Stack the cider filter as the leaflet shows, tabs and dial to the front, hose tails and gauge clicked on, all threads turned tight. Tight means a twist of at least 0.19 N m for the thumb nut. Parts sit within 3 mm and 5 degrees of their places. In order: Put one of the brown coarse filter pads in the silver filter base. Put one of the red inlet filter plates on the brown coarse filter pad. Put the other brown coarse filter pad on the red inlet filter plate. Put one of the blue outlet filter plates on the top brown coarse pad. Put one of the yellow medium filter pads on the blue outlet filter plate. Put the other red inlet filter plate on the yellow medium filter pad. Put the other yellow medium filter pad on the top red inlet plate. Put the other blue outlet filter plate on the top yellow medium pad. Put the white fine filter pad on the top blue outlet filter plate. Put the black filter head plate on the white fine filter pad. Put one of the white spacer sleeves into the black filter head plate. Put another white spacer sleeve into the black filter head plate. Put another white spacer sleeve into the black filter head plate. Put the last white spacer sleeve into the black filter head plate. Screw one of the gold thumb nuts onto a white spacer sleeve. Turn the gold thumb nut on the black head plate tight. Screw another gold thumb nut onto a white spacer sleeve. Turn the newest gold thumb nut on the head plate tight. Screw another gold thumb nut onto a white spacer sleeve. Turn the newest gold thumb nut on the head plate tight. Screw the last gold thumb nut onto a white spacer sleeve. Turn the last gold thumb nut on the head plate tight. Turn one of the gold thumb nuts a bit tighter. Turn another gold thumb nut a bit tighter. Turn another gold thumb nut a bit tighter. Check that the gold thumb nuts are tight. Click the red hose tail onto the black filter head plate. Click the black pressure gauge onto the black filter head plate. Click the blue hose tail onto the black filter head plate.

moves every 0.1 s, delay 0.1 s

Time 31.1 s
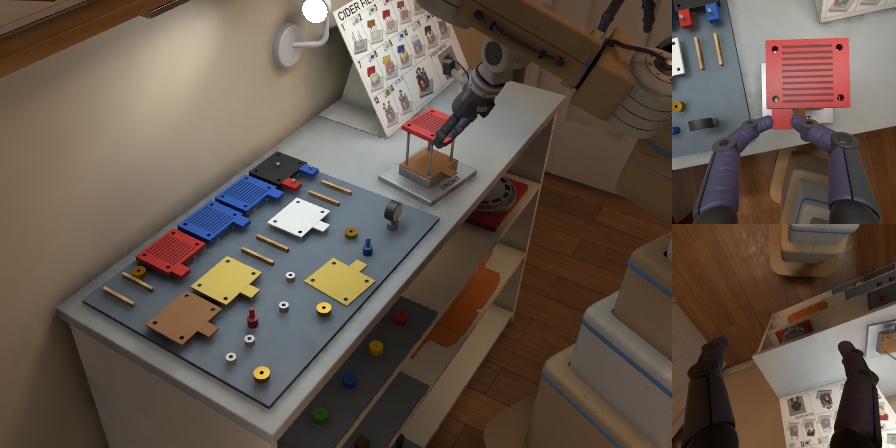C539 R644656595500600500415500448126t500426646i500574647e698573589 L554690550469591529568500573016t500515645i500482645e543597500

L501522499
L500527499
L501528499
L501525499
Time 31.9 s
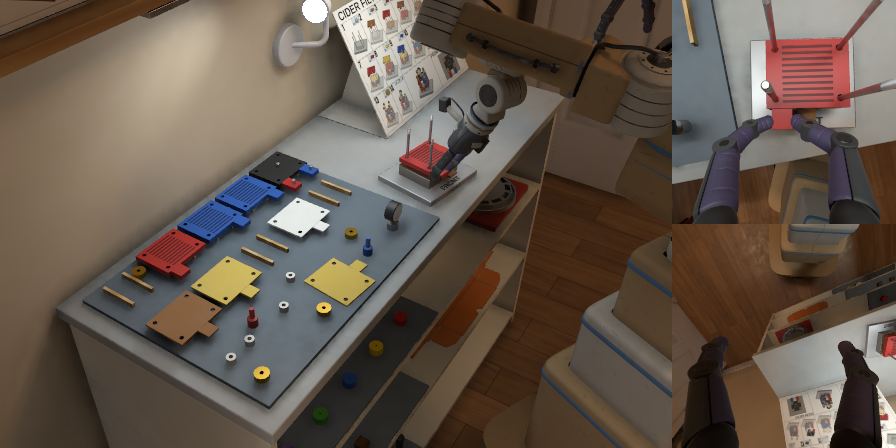C539 R644656595500600500415500448126t500426646i500574647e698573589 L554709550469591529568500573017t500515645i500482645e542611504

Lt500503500i500497500
Lt500505500i500496500
Lt500509500i500495500
Lt500511501
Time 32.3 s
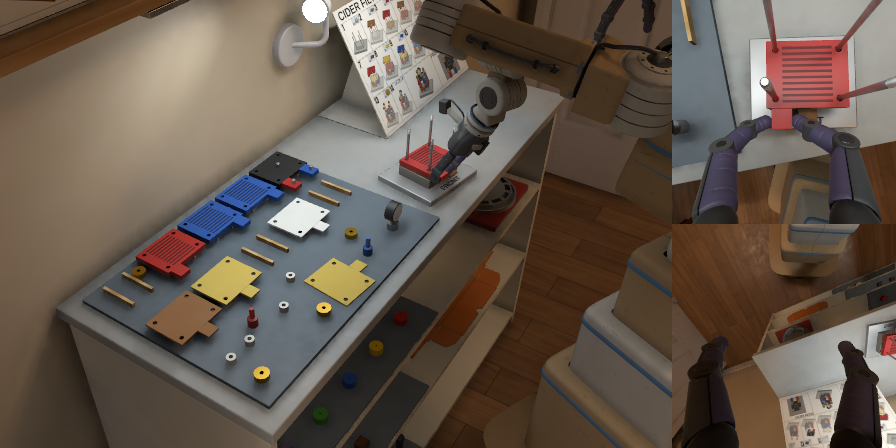C539 R644656595500600500415500448126t500426646i500574647e698573589 L554709550469590529568500573022t500517644i500478646e543612504

Lt500511502i500498501
hold
Lt500505502
hold
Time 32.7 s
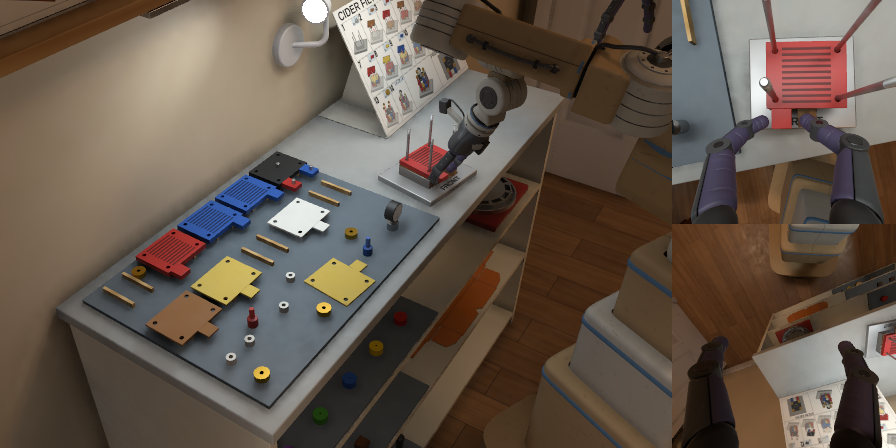C539 R644656595500600500415500448126t500426646i500574647e698573589 L554709550469590529568500573036t500527646i500475647e542612504

hold
L505493497
L507486492t500502501
L503478481499498500500t500498500
L494472471499496500500t500496499e492477480
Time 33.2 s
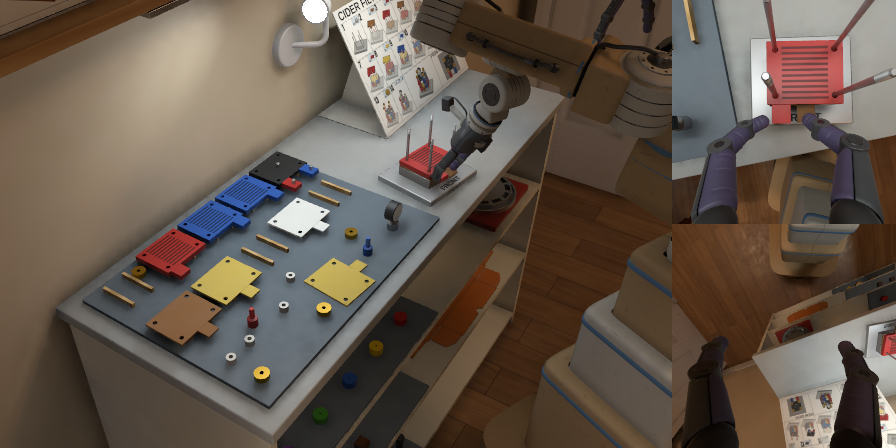C539 R644656595500600500415500448126t500426646i500574647e698573589 L555707549469590529568499573039t500530647i500475647e543610504

L481474466500496500500e485479464
L469481466500496500500
L459491473498495499500
L453498481497495498500
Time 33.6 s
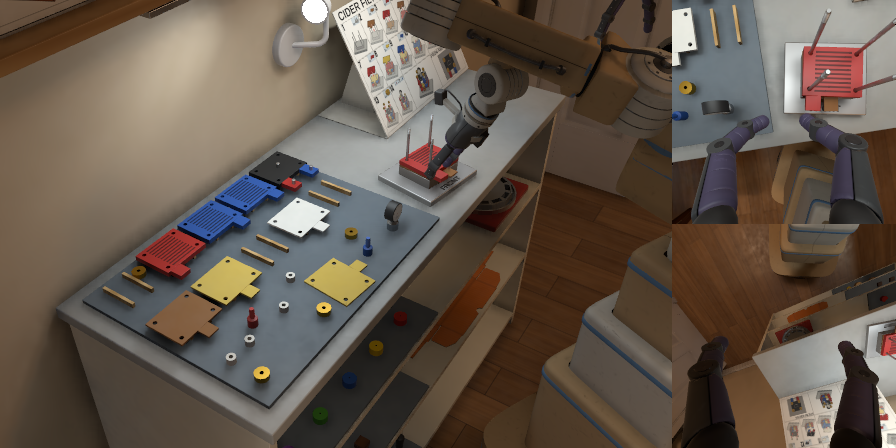C539 R644656595500600500415500448126t500426646i500574647e698573589 L547697535468591528564499577035t500526646i500475647e536602489

L450502486498495498500e488519455
L450504487498496498500e492518462
L450504488498496498500e496514473
L455503489498497499500e498512481
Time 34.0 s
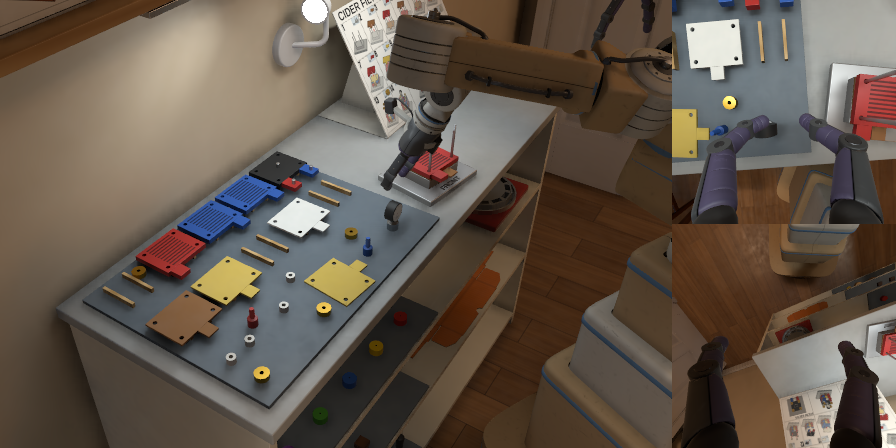C539 R644656595500600500415500448126t500426646i500574647e698573589 L526698528470593522558500581035t500526646i500475647e531608468

L466502491499498499500
L478500494499498500500
L491498497
L499498499
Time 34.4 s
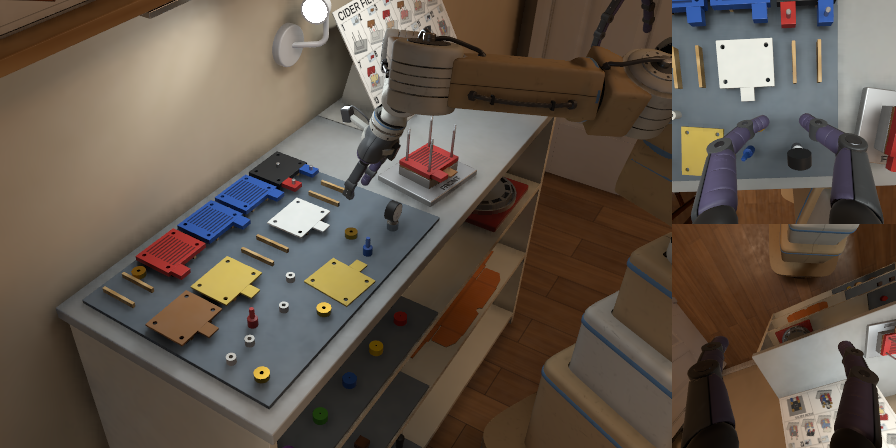C539 R644656595500600500415500448126t500426646i500574647e698573589 L510700524471594519555500584035t500526646i500475647e530612462

hold
hold
B499501499
B498506499
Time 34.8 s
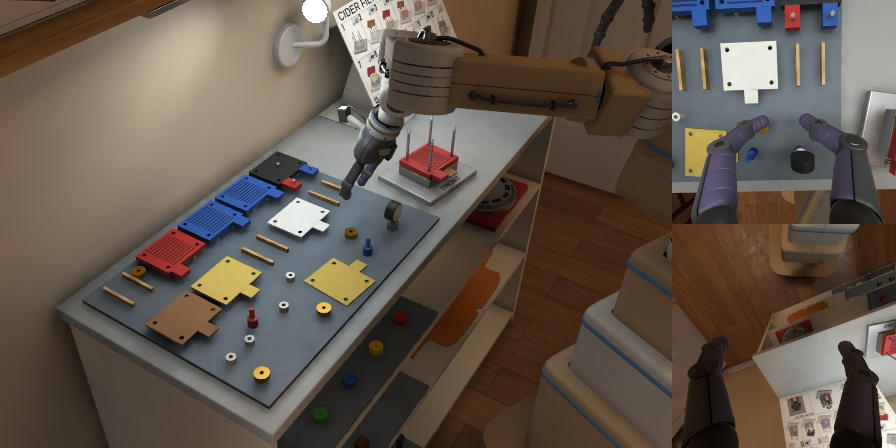C539 R644656595500600500415500448126t500426646i500574647e698573589 L509699524471594518555501584035t500526646i500475647e530612462

B496514500
B493521500
B490527500
B488534501
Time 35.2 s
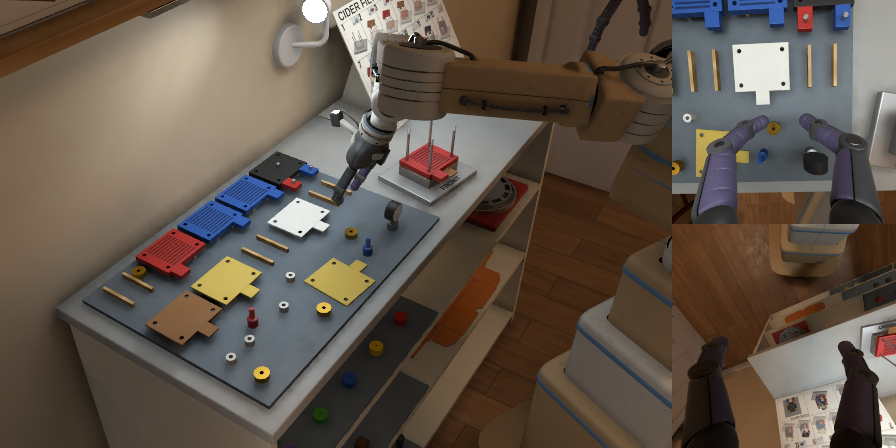C539 R639656590500600500415500448126t500426646i500574647e694573584 L505699519471594518555501584035t500526646i500475647e527612458

B486540501
L500499499 B484544500
B483548500
B482552501
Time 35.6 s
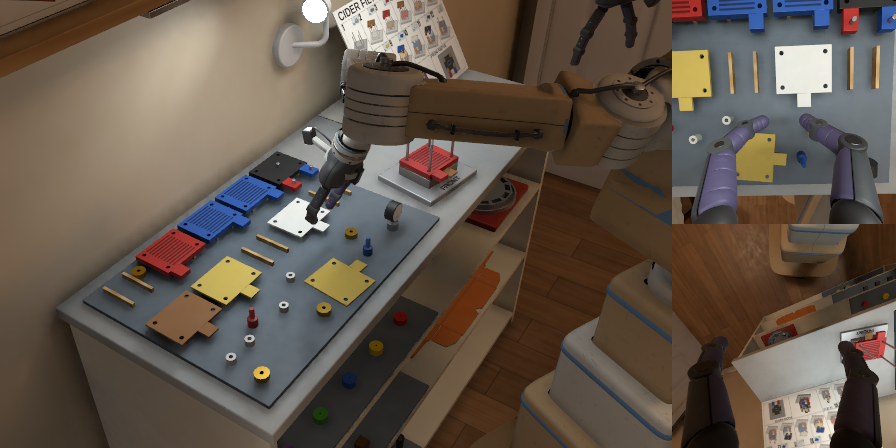C539 R627656575500600500415500448126t500426646i500574647e683573571 L493700504471594518555501584035t500526646i500475647e516612444

B481555501
B480555500
B480555500
B481554501
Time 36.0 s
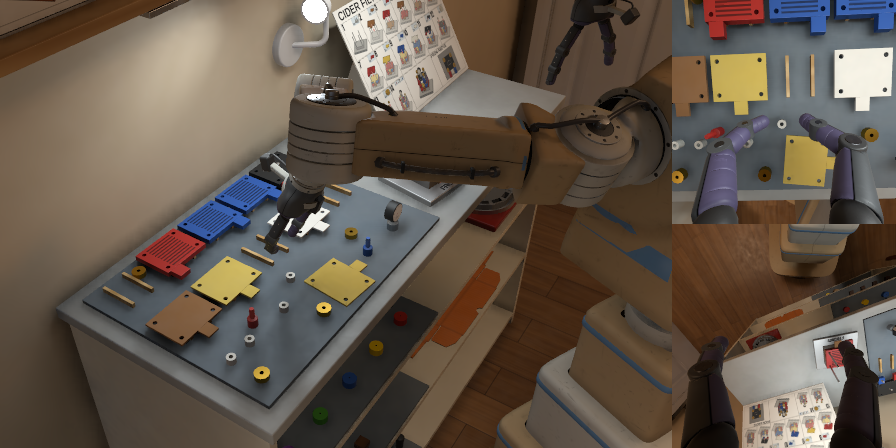C539 R611656555500600500415500448126t500426646i500574647e668573551 L477700484471594518555500584035t500526646i500475647e500612424

B482553501
B483550500
B483547500
B485542500
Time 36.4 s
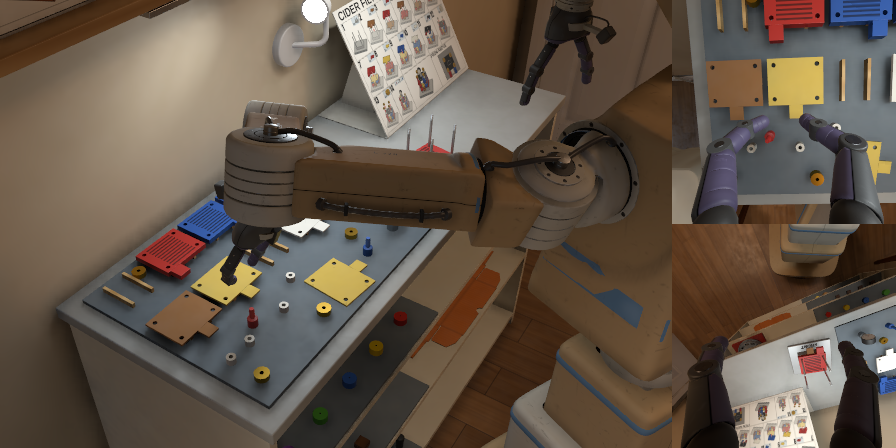C539 R596656537500600500415500447126t500426646i500574647e652573533 L462700465471594518554501584035t500526646i500475647e485612406

B487537500
B489531501
L502498501500500500500 B491525501
B494518500
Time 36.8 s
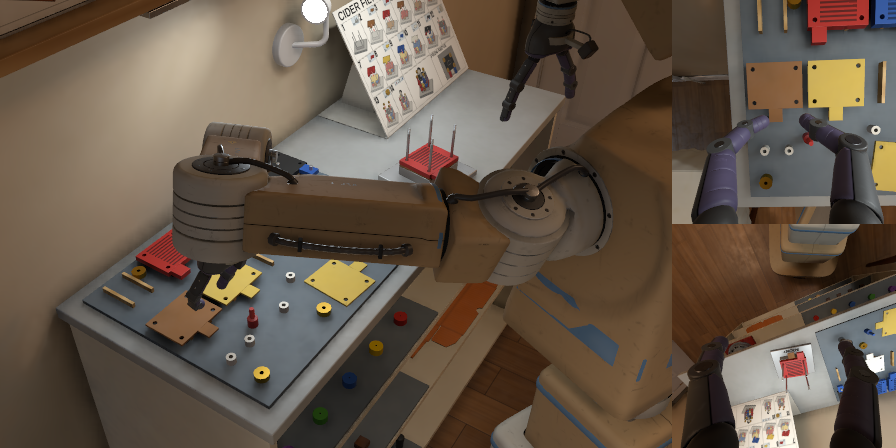C539 R586656524500600500415500447126t500426646i500574647e642573519 L452699452471594518554501584035t500526646i500475647e474612392

B497510500
L502498500
hold
hold
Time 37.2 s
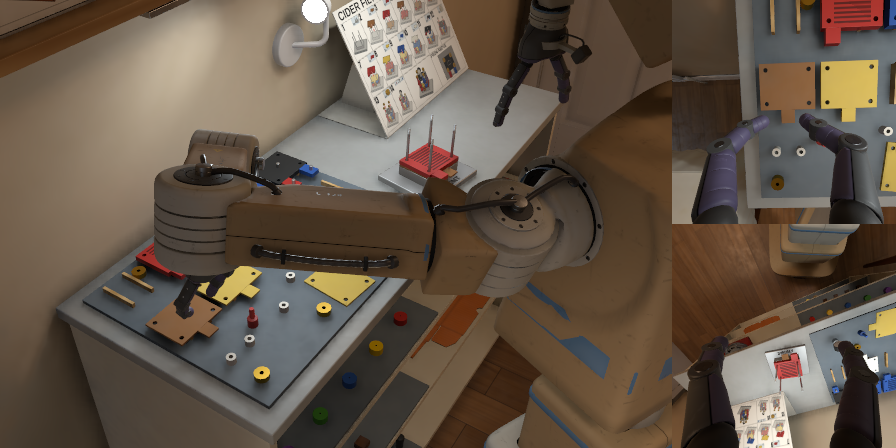C539 R583656521500600500415500447126t500426646i500574647e638574515 L449700450471594518554500584035t500526646i500475647e470612388

hold
L501504499
L502510500
L503519501500501500500
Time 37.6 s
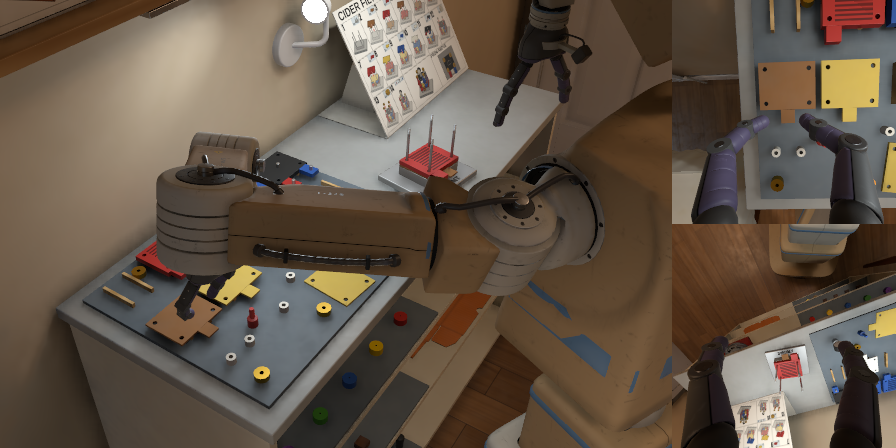C539 R583656521500600500415500447126t500426646i500574647e638573515 L449701450471594518554500584035t500526646i500475647e470612388

L504527501
L504527501
L502520500501500500500
L502514500
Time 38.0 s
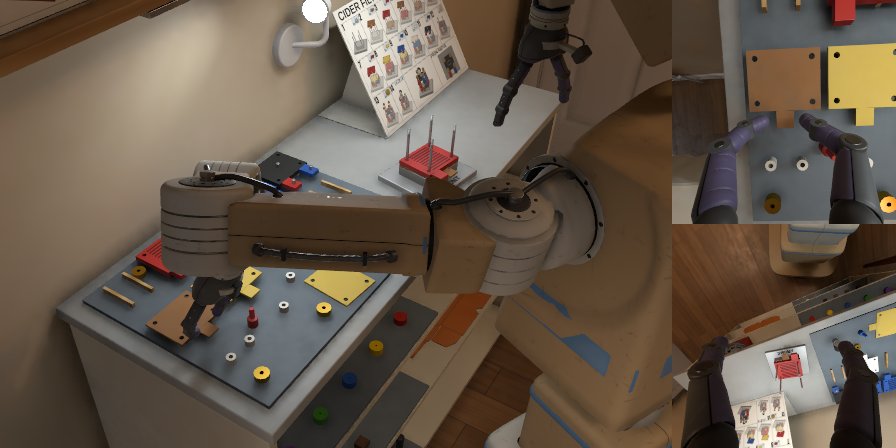C539 R583656521500600500415500447126t500426646i500574647e638573515 L450712450471594518555501584035t500526646i500475647e470617391

L502508500
L502503500
hold
L501498499
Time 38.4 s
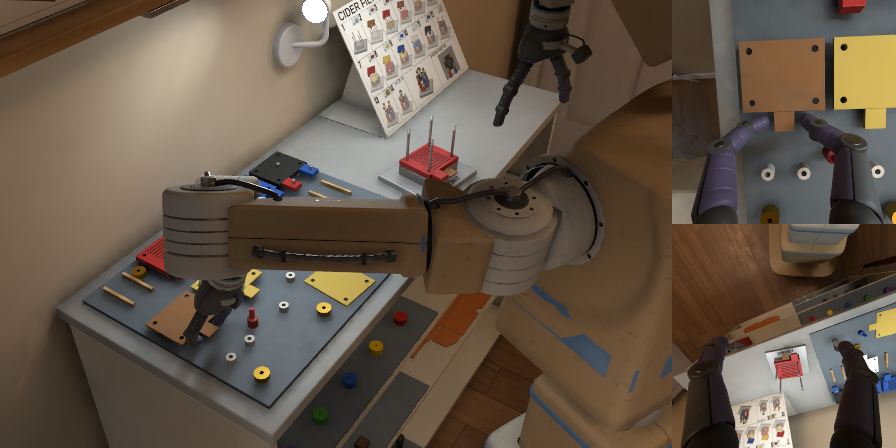C539 R583656521500600500415500447126t500426646i500574647e638573515 L450716450472594519555500584035t500526646i500475647e470619392

Lt500495500i500505500
hold
Lt500495500i500506500
Lt500495500i500506500
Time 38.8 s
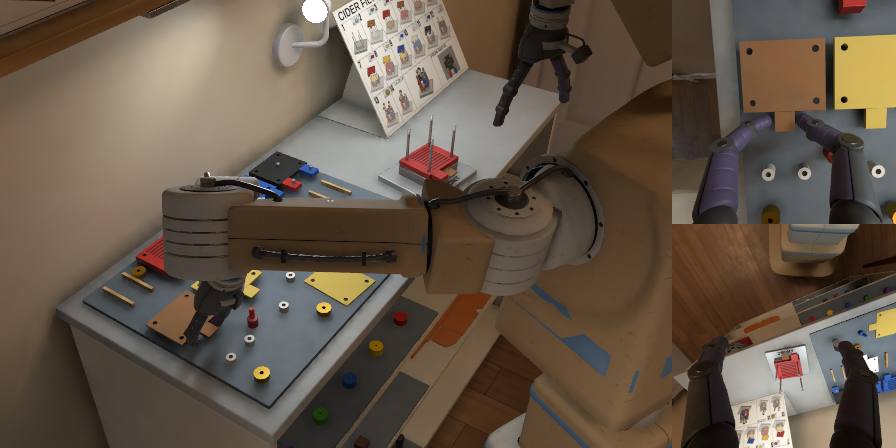C539 R583656521500600500415500447126t500426646i500574647e638573515 L450716450472594519555500584027t500522646i500478647e470619392

Lt500495500i500506500
Lt500495500i500506500
Lt500486495i500521491
Lt500473485i500540475
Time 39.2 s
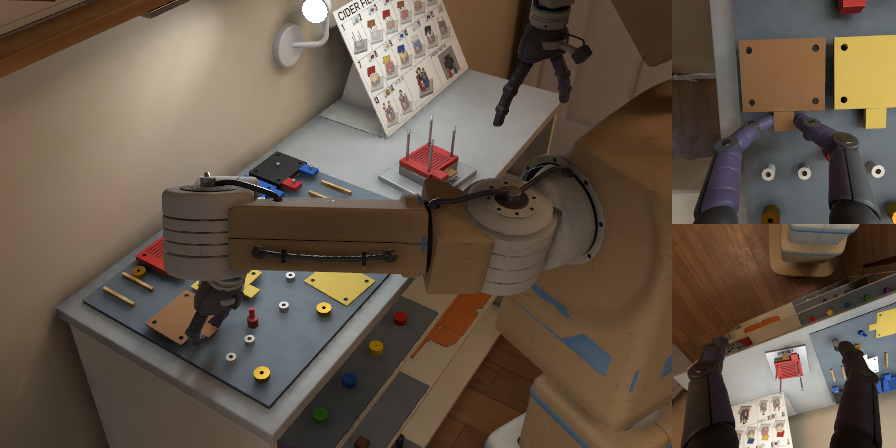C539 R583656521500600500415500447126t500426646i500574647e638573515 L450716450471594519555500584019t500518647i500482648e470619392

Lt500463475i500551459
Lt500464476i500549461
Lt500464477i500551461
Lt500465478i500551461
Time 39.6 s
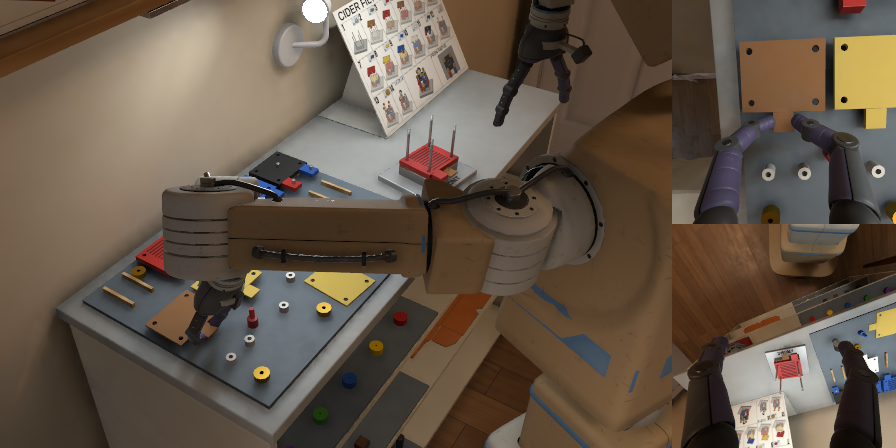C539 R583656521500600500415500447126t500426646i500574647e638573515 L450716450472594519555500584016t500516645i500483646e470619392

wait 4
L501498499
hold
L501498499
hold
hold
L501493500
L501486500
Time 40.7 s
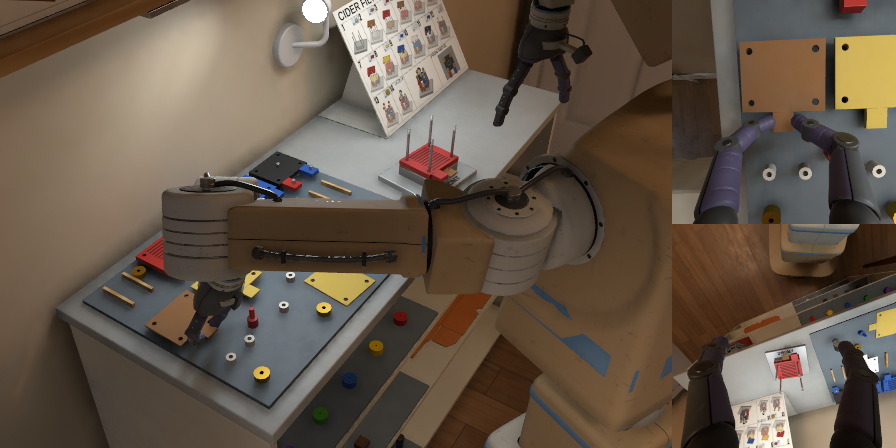C539 R583656521500600500415500447126t500426646i500574647e638573515 L450716450472594519555500584016t500516645i500483646e470619391

L502477499
L502469499
L506460500
L512455501500501500500
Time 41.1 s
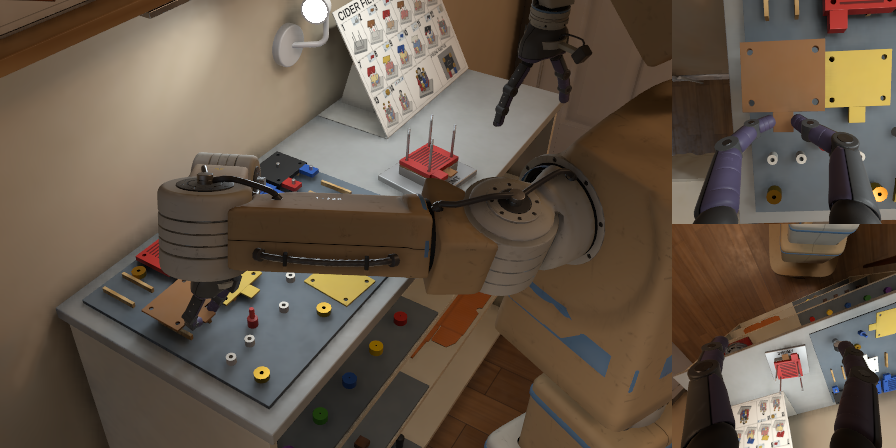C539 R583656521500600500415500447126t500426646i500574647e638573515 L450705450471594519555500584016t500516645i500483646e470616388

L525460501500506501500e502482497
L539468503500511501500e502483500
L545478508501511502500
L548483514501510502500
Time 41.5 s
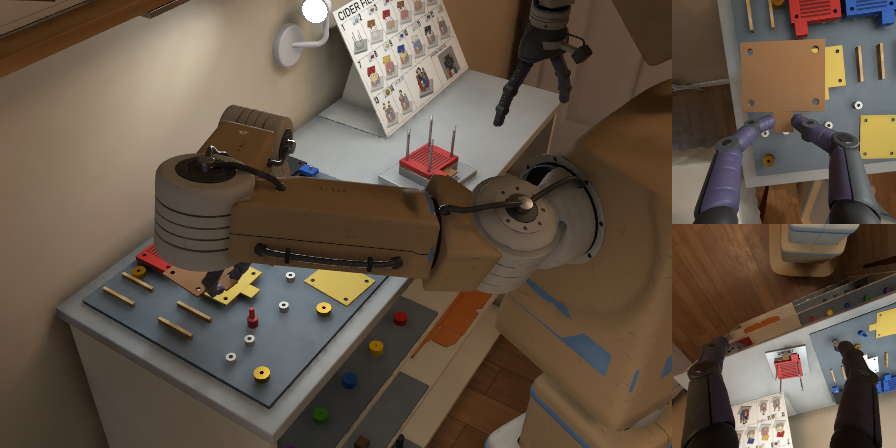C539 R583656521500600500415500447126t500426646i500574647e638573515 L465689452472593525565500576016t500516645i500483646e471607387

L547489522
L545493528499502499500e508483551
L541496529499501499500e514480553
L534497526e516482545
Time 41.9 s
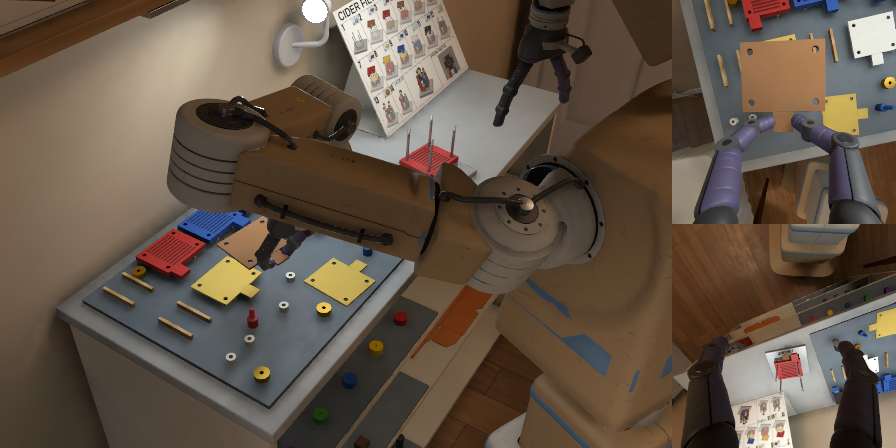C539 R583656521500600500415500447126t500426646i500574647e638573515 L481686462473593526569500572016t500516645i500483646e473602400

L524497518e513489531
L515498511
L507498505
hold
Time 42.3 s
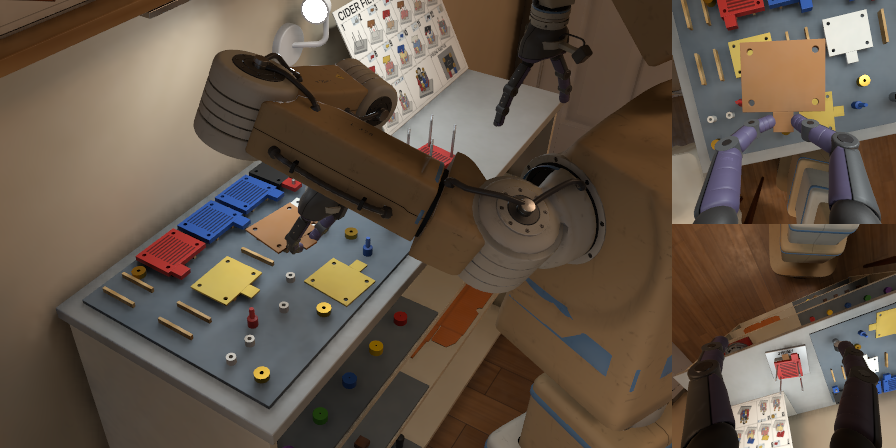C539 R583656521500600500415500447126t500426646i500574647e638573515 L490686469473593525569500572016t500516645i500483646e478597415

hold
L502499499
hold
hold
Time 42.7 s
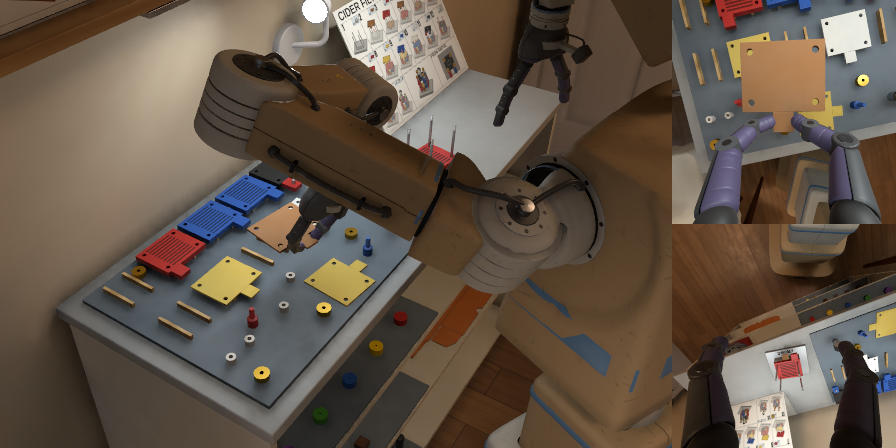C539 R583656521500600500415500447126t500426646i500574647e638573515 L490686469473593526569500572016t500516645i500483646e479597415

B502496500
B505487500
L502498501 B508477500
B511468500
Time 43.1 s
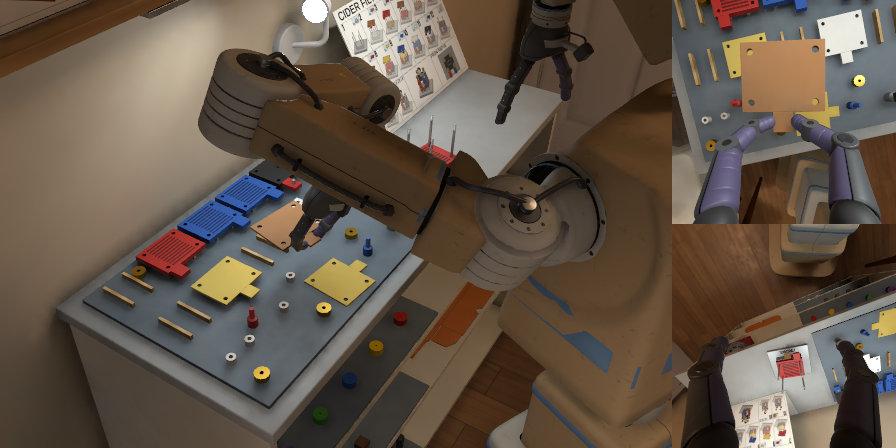C539 R585656524501600500415501447126t500426646i500574647e639573517 L492686472473593526569500572016t500516645i500483646e480597418

B515460500
B518452501
B519447501
B521442500
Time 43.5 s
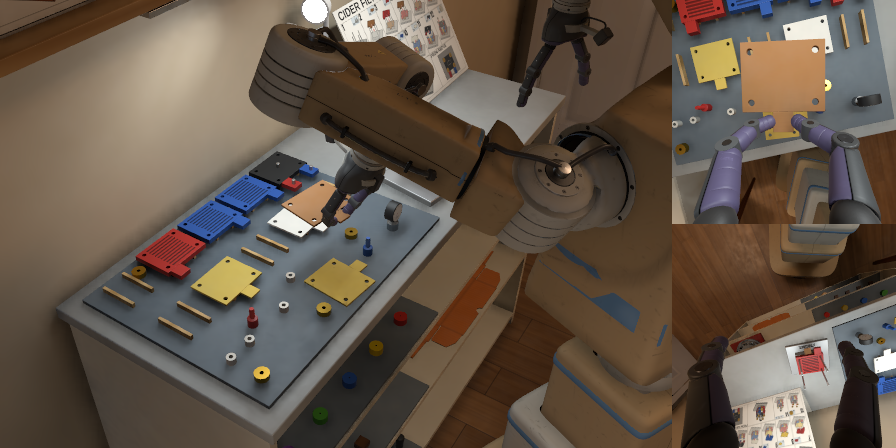C539 R598656540500600500415500447126t500426646i500574647e651574531 L505686488473593526569500572016t500516645i500483646e492597432

B522439500
Lt500465479i500551460 B524435500
B523436500
B522438500
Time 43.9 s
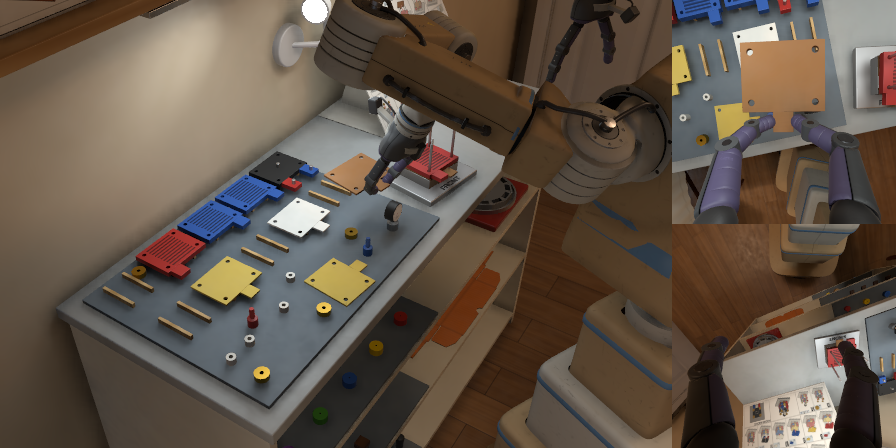C539 R616656563500600500415500447126t500426646i500574647e668573553 L523686510473593526569500572016t500516645i500483646e509597454

B522441500
B521443500
B518450500
B516457500
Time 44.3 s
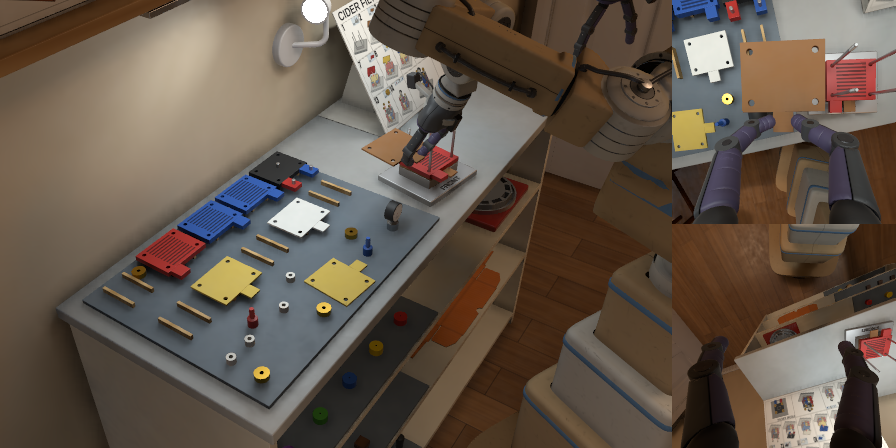C539 R632656584500600500415500447126t500426646i500574647e685573575 L539686531473593525569500572016t500516645i500483646e526597475

B513464500
B509473500
B506482500
B503492500
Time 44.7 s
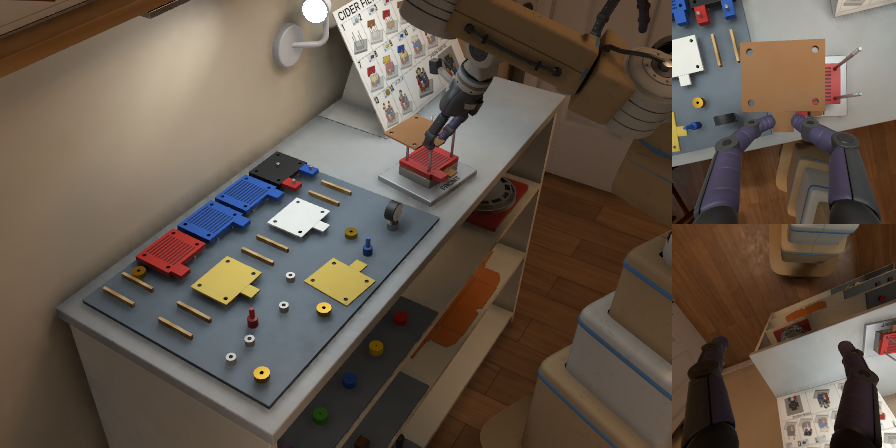C539 R642656596500600500415500447126t500426646i500574647e695573588 L549686543473593525569500572016t500516645i500483646e536597489

hold
hold
hold
hold
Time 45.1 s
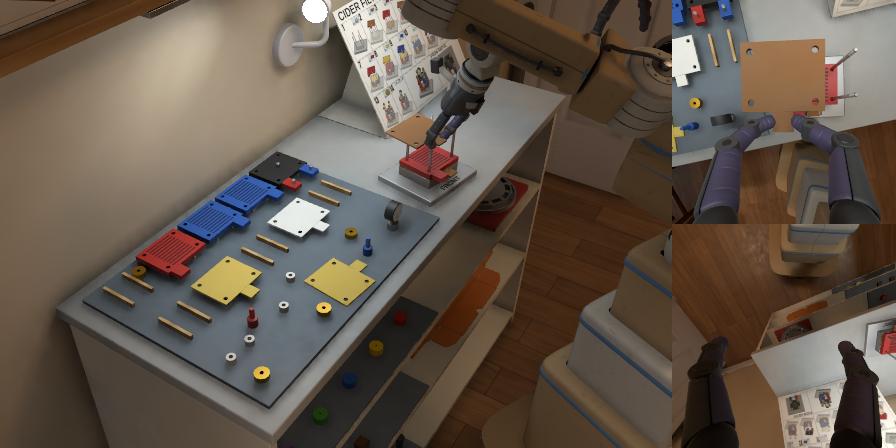C539 R642656596500600500415500447126t500426646i500574647e697573590 L549686544473593526569500572016t500516645i500483646e538597490

L504499503
L507499507
L511499513499499501500
L516500518498499501500
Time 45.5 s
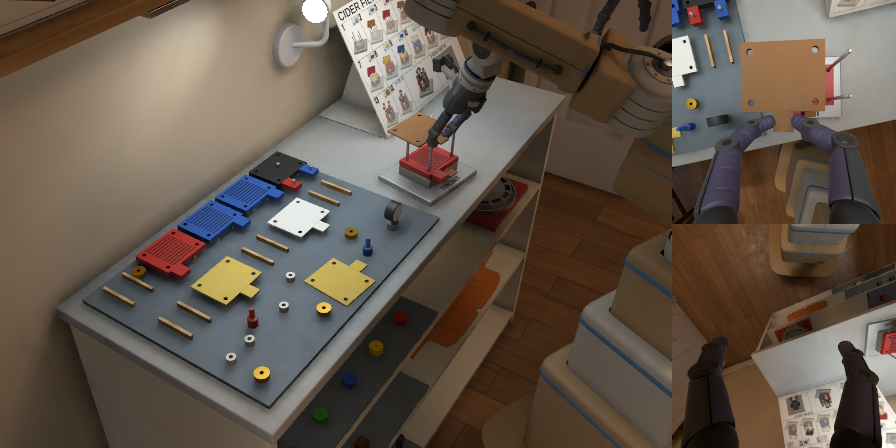C539 R642656596500600500415500447126t500426646i500574647e696573590 L551686546473593525569500573016t500516645i500483646e539597492

L518501520498499501500
L517501519499499501500e520496528
L513501514499499501500e517494521
L508502509e512496514
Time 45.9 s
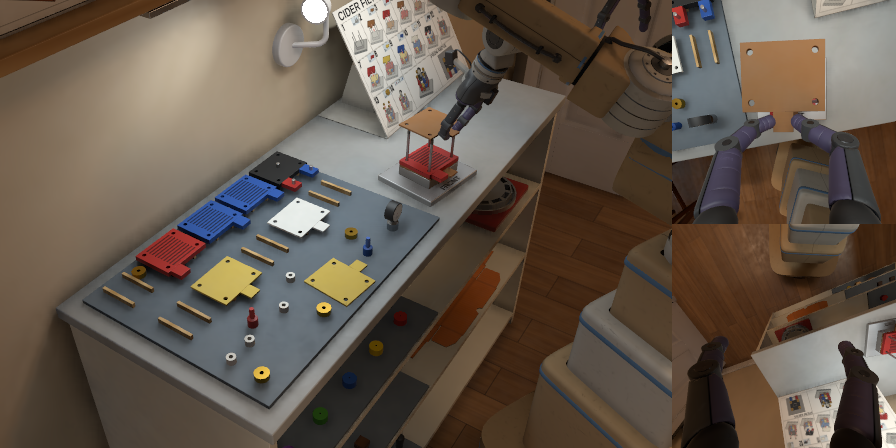C539 R642656596500600500415500447126t500426646i500574647e696573590 L557687554471593522568504574016t500516645i500483646e546596504

L504504503
L502504500
L501502499
hold
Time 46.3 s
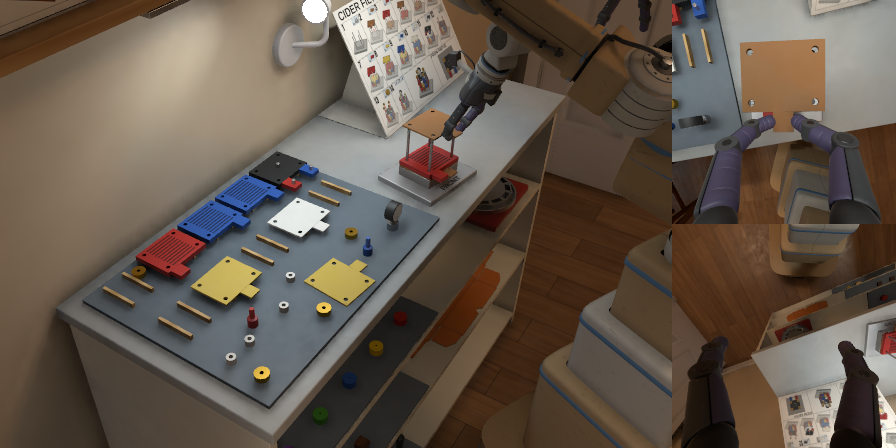C539 R642656596500600500415500447126t500426646i500574647e696573590 L558689556471593522567504574016t500516645i500483646e549595508

hold
L501499499
L500500499
L500502499
L501504499
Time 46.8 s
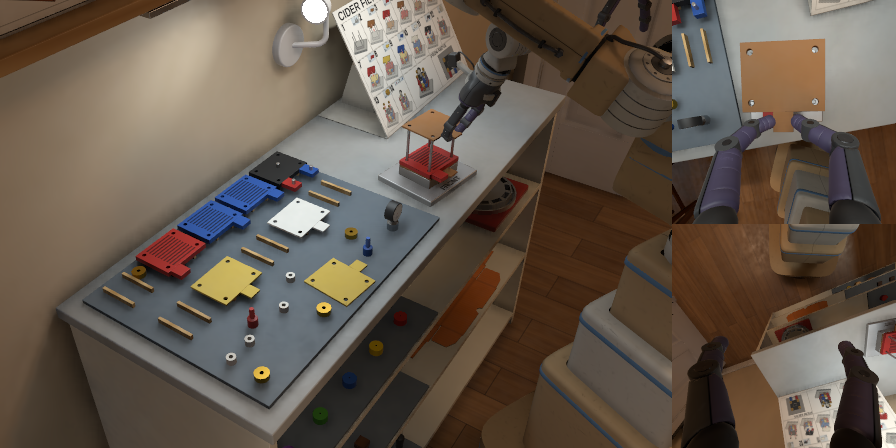C539 R642656596500600500415500447126t500426646i500574647e696573590 L558690556471593522567504574016t500516645i500483646e549596508

L501508499
L501512499
L501518499t500466480i500551459
L501524499
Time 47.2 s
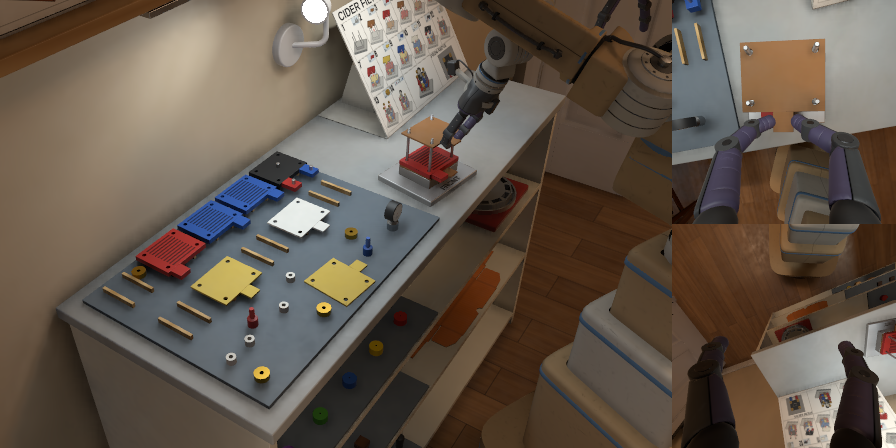C539 R642656596500600500415500447126t500426646i500574647e696573590 L558695556471593522567504574016t500516645i500483646e548598509

L501524499
L501521499
L501515499
L501508499t500473486i500543472
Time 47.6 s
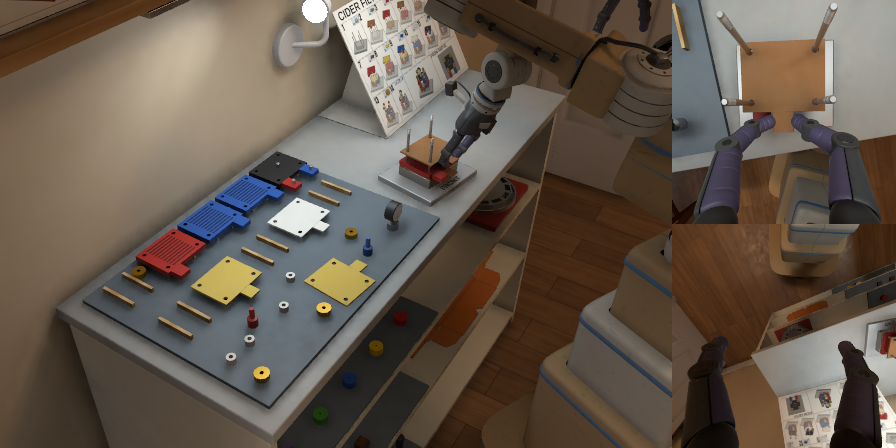C539 R642656596500600500415500447126t500426646i500574647e696573590 L558705556471593522567504574016t500516645i500483646e548606512

L501504499t500490497i500517494
Lt500501500i500499500
Lt500503500i500497500
Lt500504499i500495500
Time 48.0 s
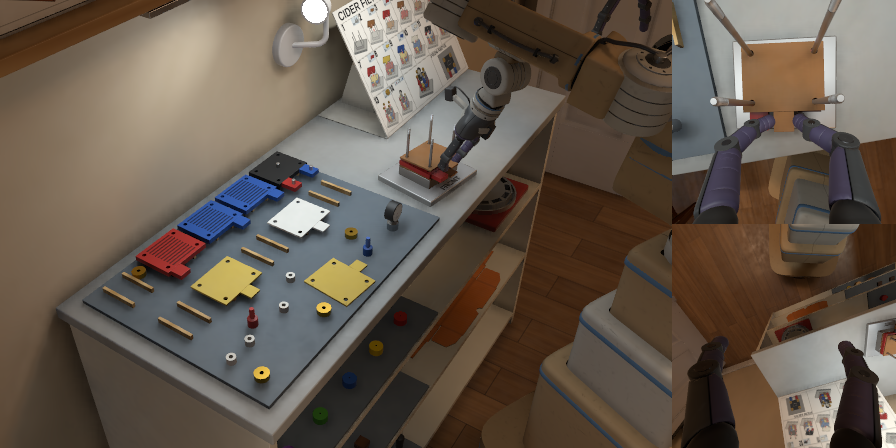C539 R642656596500600500415500447126t500426646i500574647e697573590 L558707556471593522567504574020t500519646i500482647e548608513

Lt500507500i500492500
Lt500507500i500491500
Lt500503500i500491500
Lt500501501i500491501
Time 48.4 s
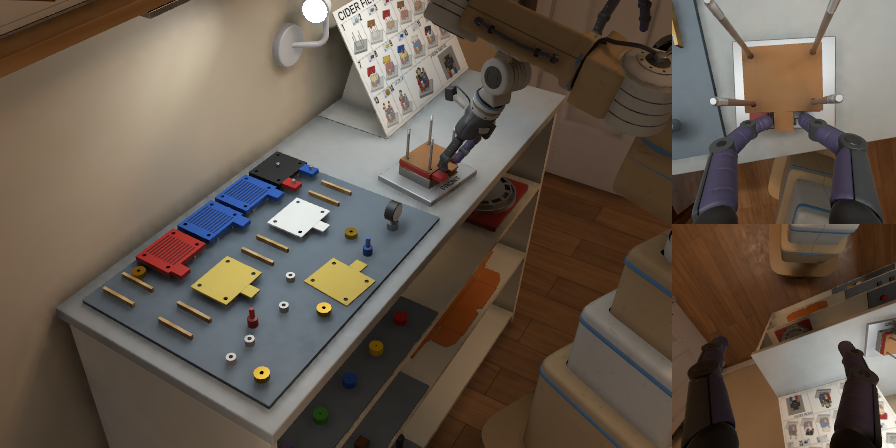C539 R642656596500600500415500447126t500426646i500574647e696573590 L558707556471593522567504574031t500526646i500478645e548608513

hold
hold
L504493497
L506487492
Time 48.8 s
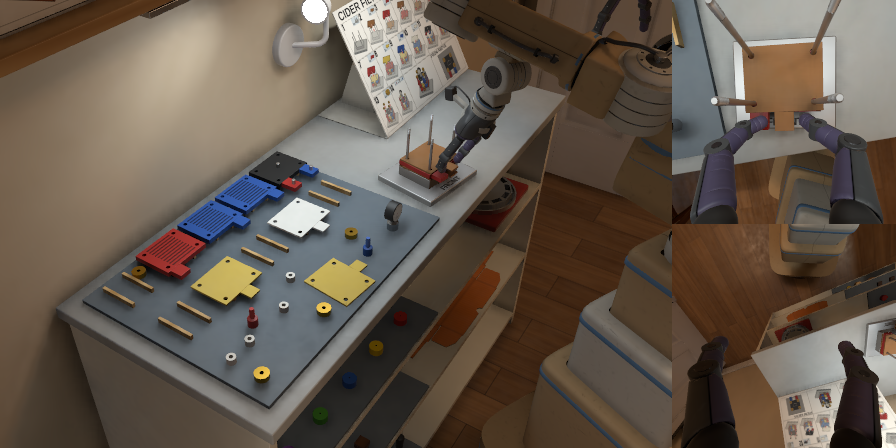C539 R642656596500600500415500447126t500426646i500574647e696573590 L558707556471593522567504574037t500526646i500472646e548608513

L502480482500499500500i500502501
L495477472500498500500i500504500
L484480466500497500500e485483472
L474485463500496500500
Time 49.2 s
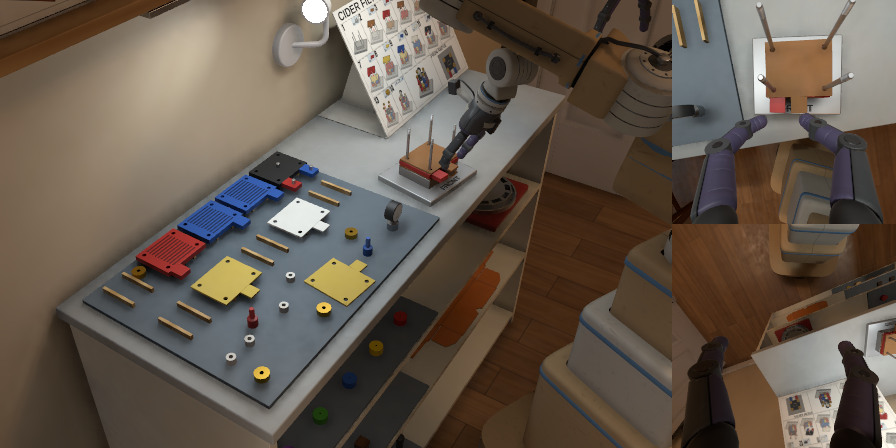C539 R642656596500600500415500447126t500426646i500574647e696573590 L558699547470593522566504575036t500526646i500473647e546602508

L465490469500496500500
L457494479499496500500i500501500
L453498493499497499500
L452501504500497499500e487516472
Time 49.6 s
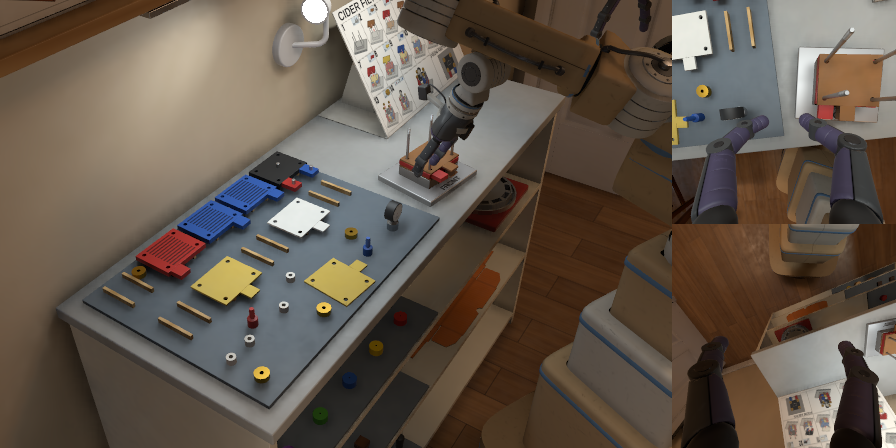C539 R642656596500600500415500447126t500426646i500574647e697574590 L541695536470593520562503579035t500526646i500474647e536600489

L451503508501497500500e491517482
L452503510501497500500e494516489
L451503511501497500500e496517496
L453503511501497499500
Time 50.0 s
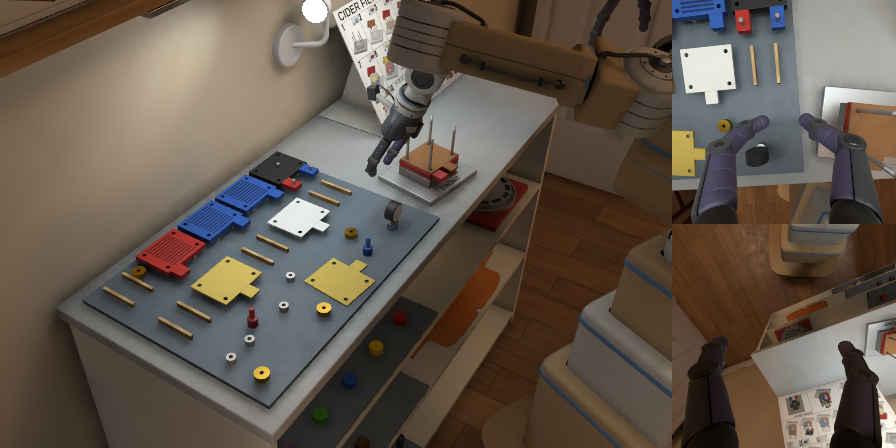C539 R642656596500600500415500447126t500426646i500574647e697573590 L516698540471594519558502582034t500526646i500475647e532608479

L455502510
L459502510501498500500
L469501508
L481500505501499501500
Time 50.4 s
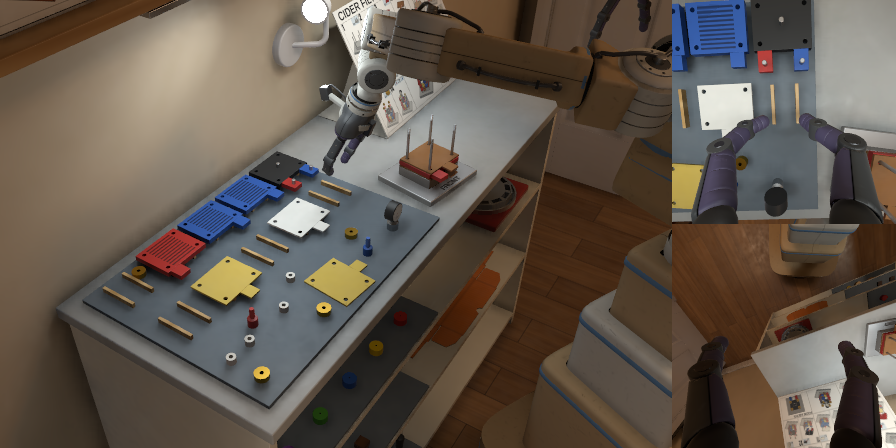C539 R642656596500600500415500447126t500426646i500574647e697573590 L499699544472594518555500583034t500526646i500475647e532610482

L493499502
L500498501
hold
hold
hold
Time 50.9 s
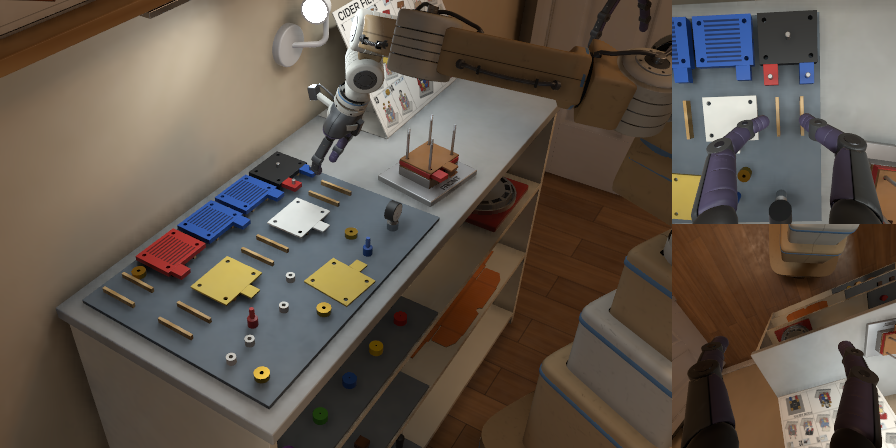C539 R642656596500600500415500447126t500426646i500574647e697573590 L496700545471594519555500584034t500526646i500475647e532611484

hold
L502498500
L503498501
hold
hold
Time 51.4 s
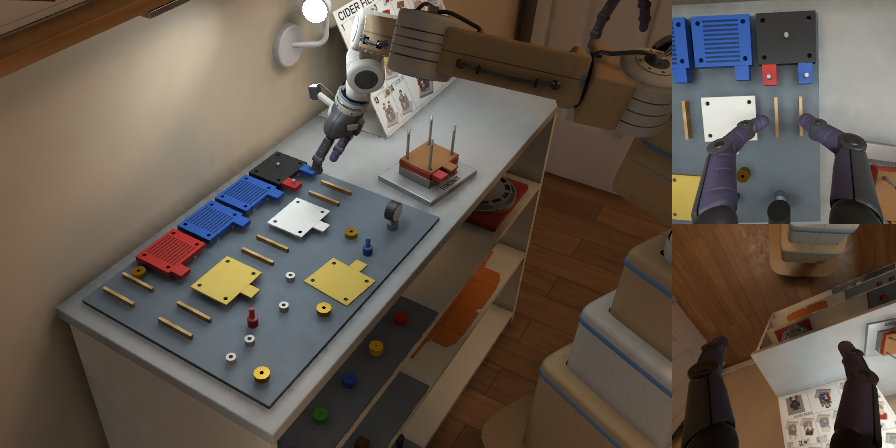C539 R642656596500600500415500447126t500426646i500574647e697573590 L496700545471594519555500584034t500526646i500475647e532611484

hold
B500503500
B500513500
B499527500
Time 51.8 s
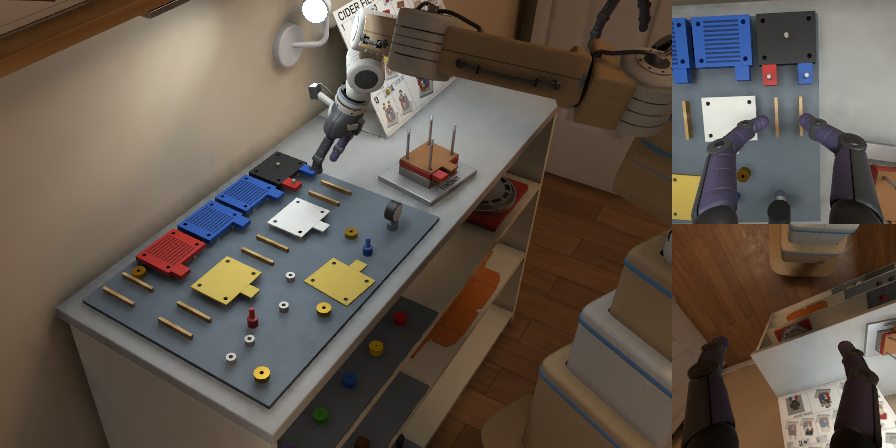C539 R642656596500600500415500447126t500426646i500574647e696573590 L496699545471594519555500584034t500526646i500475647e532611484

B499539500
B499549500
B499555500
B499556500
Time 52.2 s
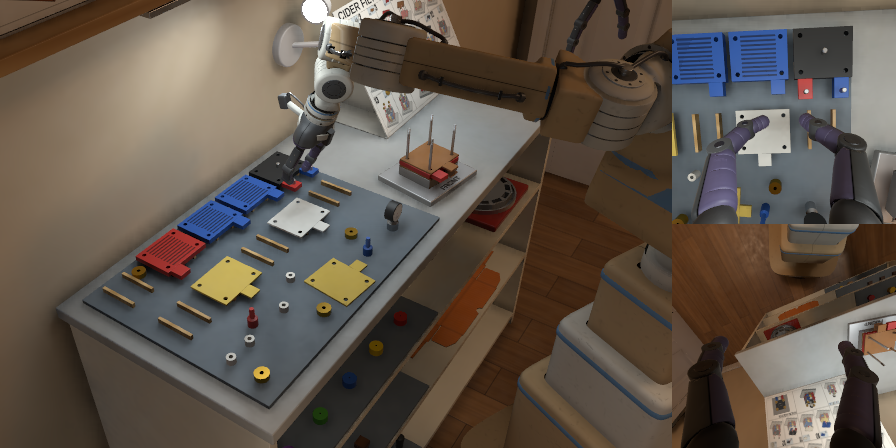C539 R623656584500600500415500447126t500426646i500574647e678573578 L477700533471594519555500584034t500526646i500475647e513612472

B499554500
B499547500
B499538500
B499525500
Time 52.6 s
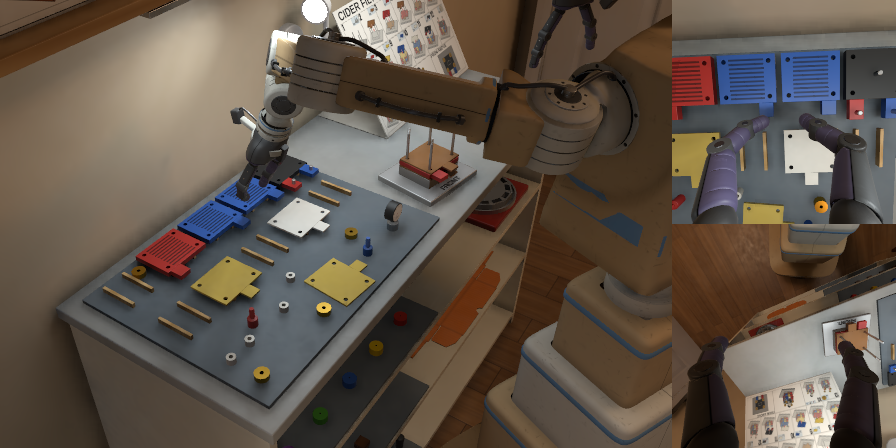C539 R607656574501600500415500447126t500426646i500574647e664573569 L461700523471594519555500584034t500526646i500475647e500611463

B499512500
hold
hold
hold
